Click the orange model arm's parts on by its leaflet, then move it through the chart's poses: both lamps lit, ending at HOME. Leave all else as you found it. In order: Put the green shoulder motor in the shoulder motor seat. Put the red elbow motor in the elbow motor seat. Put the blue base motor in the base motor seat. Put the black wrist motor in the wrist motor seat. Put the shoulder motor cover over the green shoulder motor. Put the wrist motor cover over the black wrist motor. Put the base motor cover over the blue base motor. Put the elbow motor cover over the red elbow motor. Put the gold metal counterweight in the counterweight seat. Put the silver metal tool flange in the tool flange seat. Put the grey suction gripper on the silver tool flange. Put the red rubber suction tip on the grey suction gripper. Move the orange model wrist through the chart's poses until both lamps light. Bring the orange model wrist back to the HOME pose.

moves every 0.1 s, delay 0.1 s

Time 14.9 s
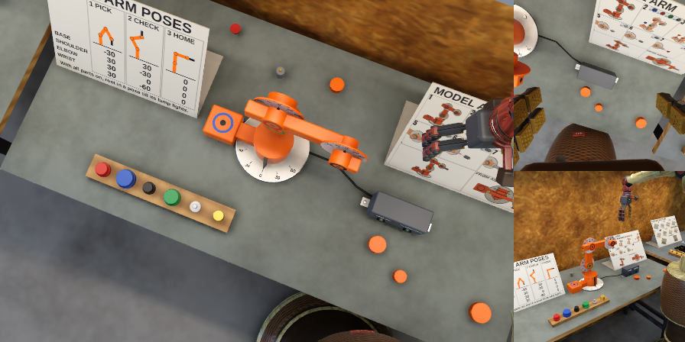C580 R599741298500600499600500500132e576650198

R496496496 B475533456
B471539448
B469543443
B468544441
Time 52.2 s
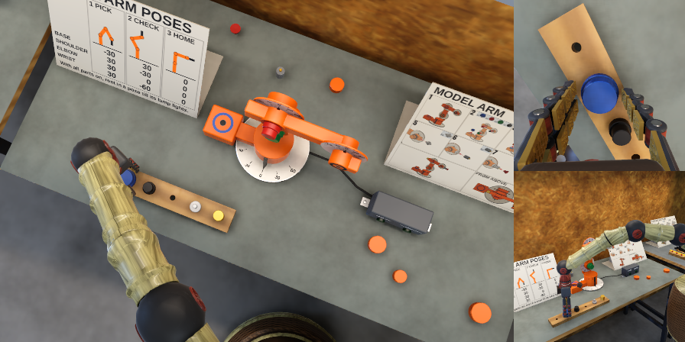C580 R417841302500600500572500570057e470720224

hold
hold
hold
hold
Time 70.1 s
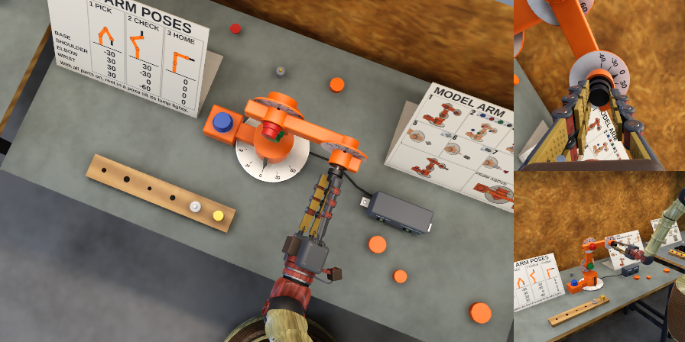C580 R541775287536500593533407487024e523682177

R503498505
R502498503
hold
hold
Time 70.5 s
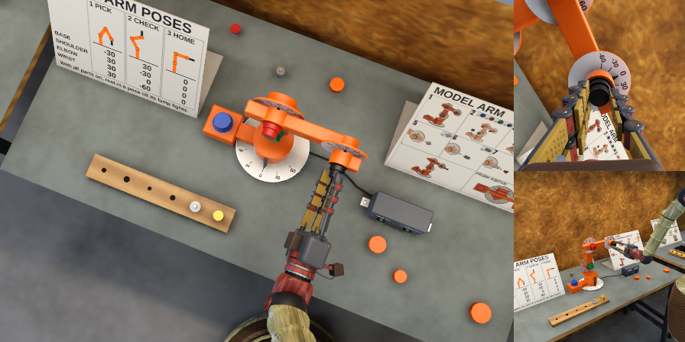C580 R542775289536500593533407487024e523682178

R501498501500500500540
R501498500500500500540
R501498499500500500540
R501498498500500500540
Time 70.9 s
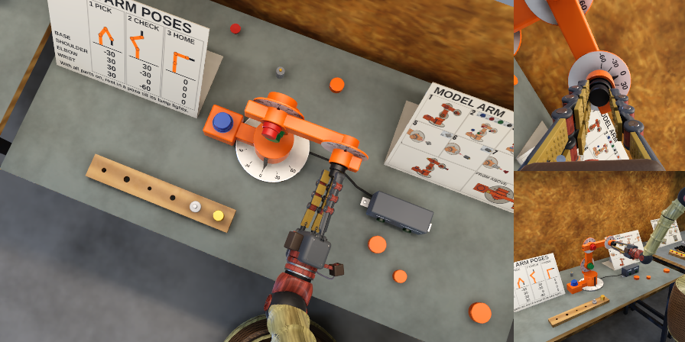C580 R542775289536500593533406487024e523682179

R498498491500500500540
R495498483500500500540
R493494484496501499540
R495489491491503498540
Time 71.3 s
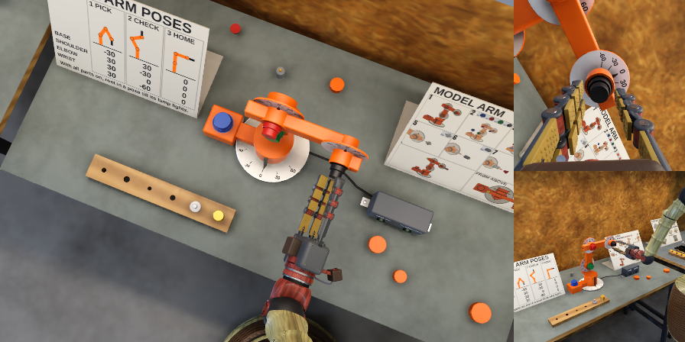C580 R541775286536501593533406488044e523681177

R497488499486504498540
R499490503483505498540
R500491504482505498540
R499491504482505499537
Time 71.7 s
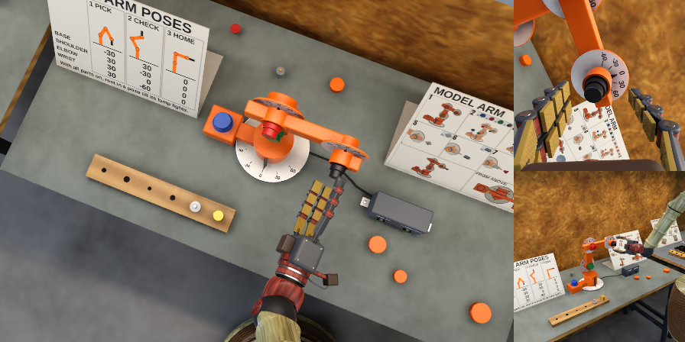C580 R540771286542518589529404506079e522672169

R500491504482505499500
R500490504482505500500
R499490504482505500500
R499490505482505501500
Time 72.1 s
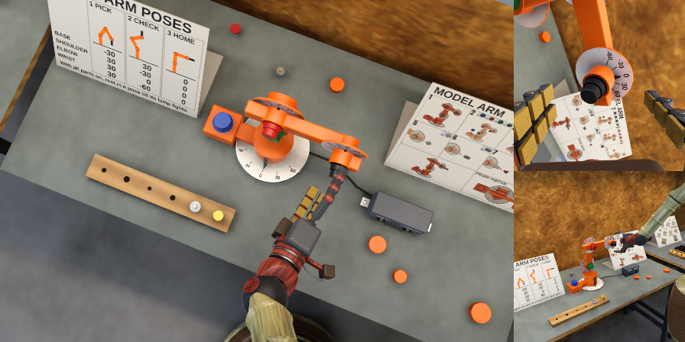C580 R540768288548540578529409528112e522663166

R499490505482504502500
R500490505482504503500
R500489505482504504500
R500489505482503505500
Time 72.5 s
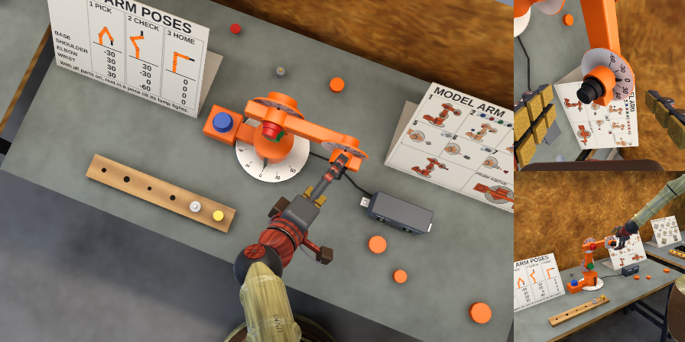C580 R539765290551559562534420549112e521657169

R500489505482502506500
R501490505482501507500
R503493507483500508500
R507496507484499509500
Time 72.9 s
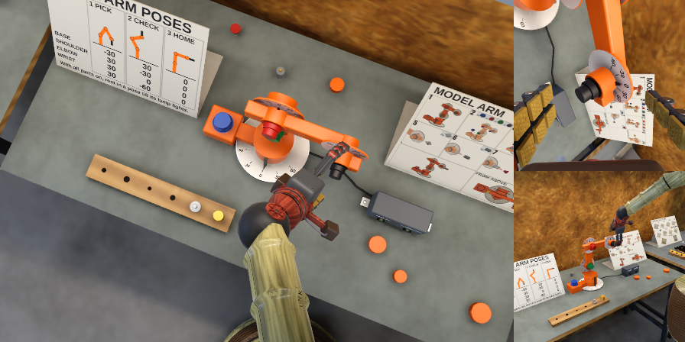C580 R538761293546578543541438567112e522653174

R509499507485498511500
R509499507485497512500
R509500506486495512500
R509501506487494512500
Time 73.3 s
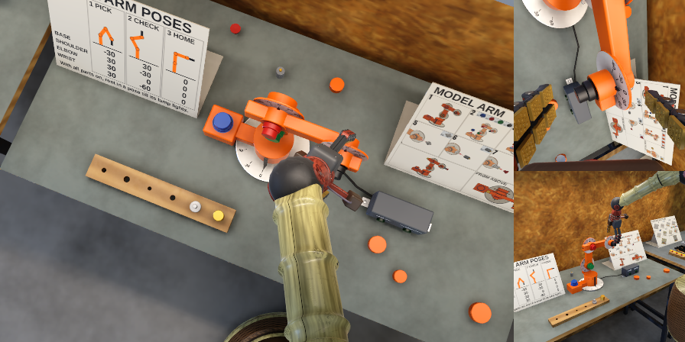C580 R542761297532591525546462580112e525654182

R508501506488494512500
R508502506488493513500
R508503505489492512500
R507504505491492512500
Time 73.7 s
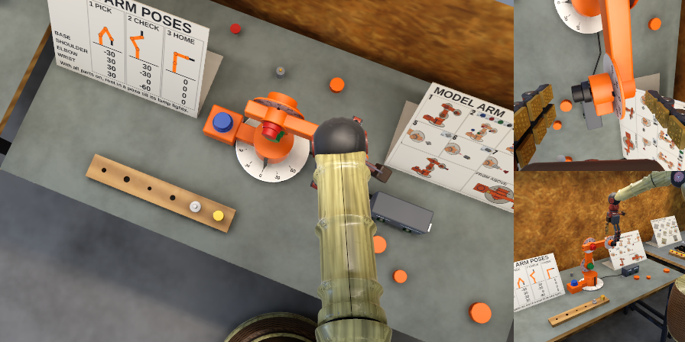C580 R545763300513599510543486589112e530658192

R506507504493493510500
R506512502495495507500
R504516500497498503500
R502515499
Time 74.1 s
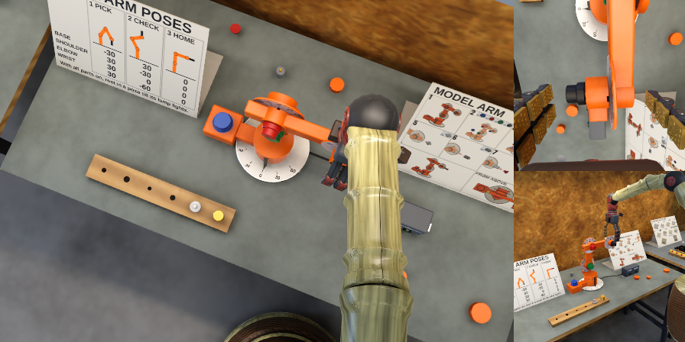C580 R547767302500600500536500593112e535664201

R500508499500500500500
R500501498
hold
hold
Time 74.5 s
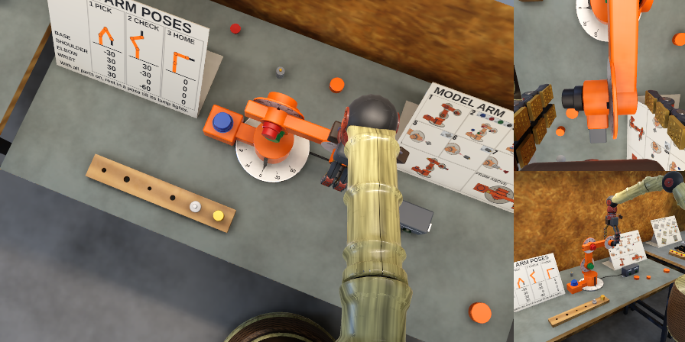C580 R547771302500600500536500593112e536665203

R501504499500500500466
R501509499
R500508499
hold
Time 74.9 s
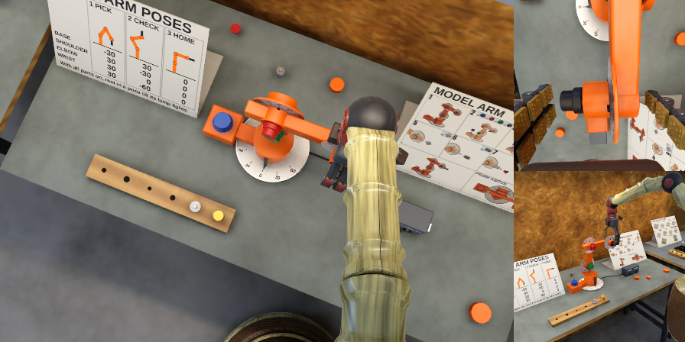C580 R547773302500600499536501593112e536666204

R500498498
R501498497
hold
hold
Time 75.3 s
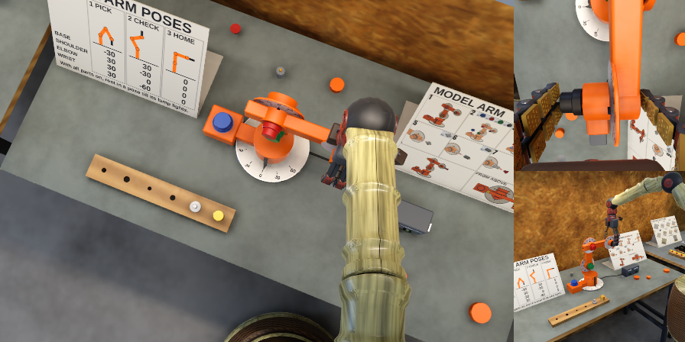C580 R547774302500600500536500593093e536666204

hold
hold
hold
R500499499501500500500
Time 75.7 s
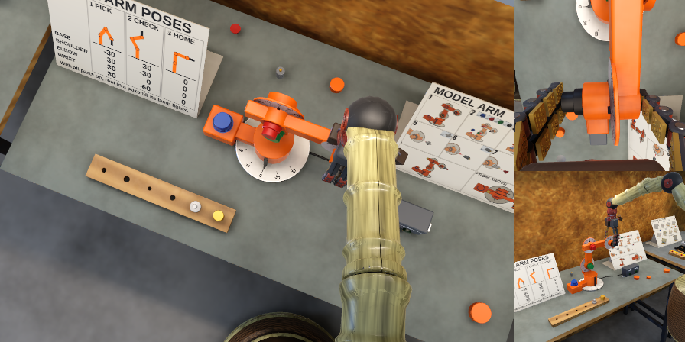C580 R547774302500600499536501593088e536666204

hold
hold
hold
hold
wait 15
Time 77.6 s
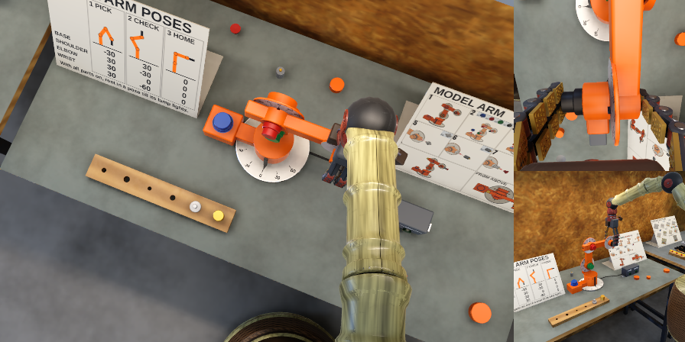C580 R547774302500600500536500593088e536666204

hold
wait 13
R501498498500500500500
hold
hold
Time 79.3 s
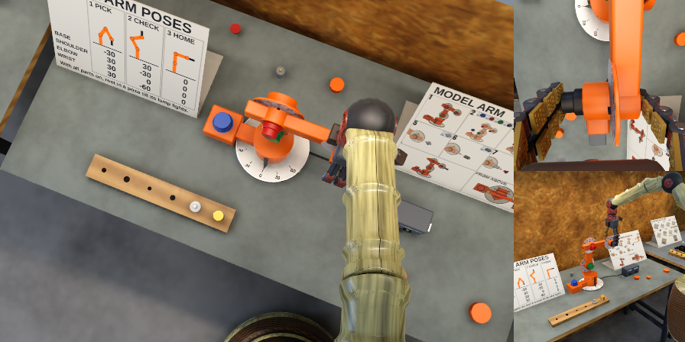C580 R547774302500600500535500593088e536666204

hold
hold
R500498498500500500524
hold
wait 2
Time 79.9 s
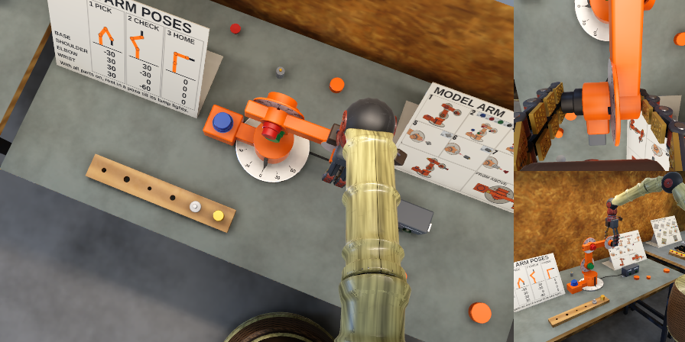C580 R547774302500600500535500594088e536666204

hold
hold
hold
hold
